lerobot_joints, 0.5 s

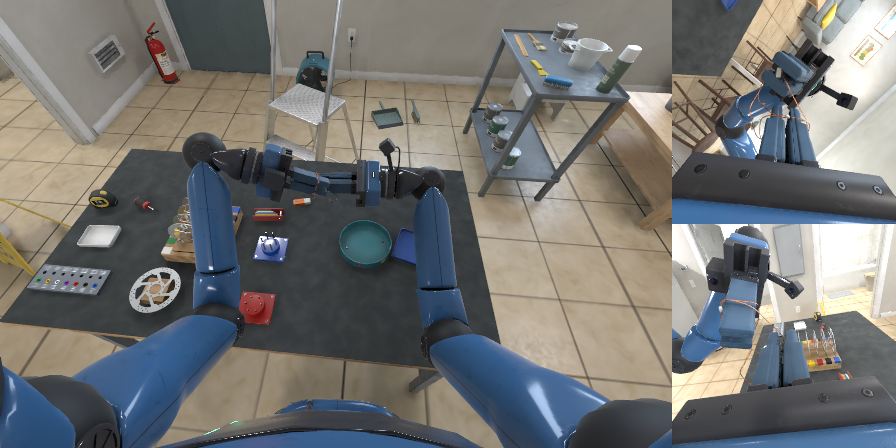R joints -5 23 95 85 -85 118, 558 47 1174, 3 100 -4, 100 -3 0, 8. L joints 5 26 110 79 -108 -112, 519 46 1203, 0 -94 -35, 43 -31 85, 7. Torso joints 725. Base. Camera 104 3 1642, 59 2 -81, 4 -100 0
{"right_j1.pos": -4.8, "right_j2.pos": 22.8, "right_j3.pos": 94.8, "right_j4.pos": 85.0, "right_j5.pos": -85.2, "right_j6.pos": 118.0, "right_grip.pos": 8, "left_j1.pos": 5.1, "left_j2.pos": 26.0, "left_j3.pos": 109.8, "left_j4.pos": 78.9, "left_j5.pos": -107.7, "left_j6.pos": -111.6, "left_grip.pos": 7, "t1.pos": 725.0, "forward.pos": 0.0, "left.pos": 0.0, "turn_left.pos": 0.0}

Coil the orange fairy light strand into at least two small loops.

{"right_j1.pos": -4.8, "right_j2.pos": 22.8, "right_j3.pos": 94.7, "right_j4.pos": 85.0, "right_j5.pos": -85.2, "right_j6.pos": 118.0, "right_grip.pos": 0, "left_j1.pos": 5.1, "left_j2.pos": 26.0, "left_j3.pos": 109.8, "left_j4.pos": 78.9, "left_j5.pos": -107.7, "left_j6.pos": -111.6, "left_grip.pos": 9, "t1.pos": 725.0, "forward.pos": 0.1, "left.pos": 0.1, "turn_left.pos": 0.0}
